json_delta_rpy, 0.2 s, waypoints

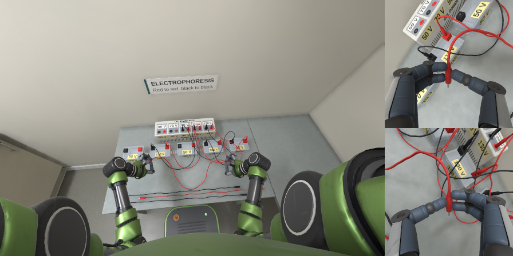R 387 -240 931, 60 29 -74, 77 -45 45, 6, tips 0 -12 127, 12 12 130, -12 12 130. L 429 209 955, 64 -33 -69, -74 -51 -44, 6, tips 0 11 128, 12 -11 131, -12 -12 131. Base. Camera 101 -6 1776, 55 -5 -84, -9 -100 0

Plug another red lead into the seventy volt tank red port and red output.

{"right": {"position": {"x": 57.1, "y": 75.2, "z": 26.5}, "rotation": {"roll": 16.5, "pitch": -8.6, "yaw": -9.8}, "grip": 0.00, "thumb": {"thumb_x": 0.0, "thumb_y": 1.8, "thumb_z": -1.0}, "index": {"index_x": 0.0, "index_y": -1.7, "index_z": -0.7}, "middle": {"middle_x": 0.0, "middle_y": -2.2, "middle_z": -1.1}}, "left": {"position": {"x": 69.5, "y": -48.7, "z": 37.7}, "rotation": {"roll": -16.5, "pitch": -8.9, "yaw": 10.0}, "grip": 0.00, "thumb": {"thumb_x": 0.0, "thumb_y": -3.6, "thumb_z": -1.9}, "index": {"index_x": 0.0, "index_y": 3.1, "index_z": -1.5}, "middle": {"middle_x": 0.0, "middle_y": 2.2, "middle_z": -1.3}}, "base": {"forward": 0.2, "left": 0.0, "turn_left": 0.0}}
